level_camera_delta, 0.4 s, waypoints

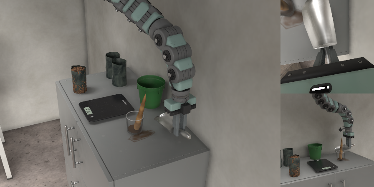R 165 779 1046, 5 100 -4, 88 -2 48, 17. Camera 850, 1 51 86, 100 -2 0

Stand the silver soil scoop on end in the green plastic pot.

R490368576456491469484
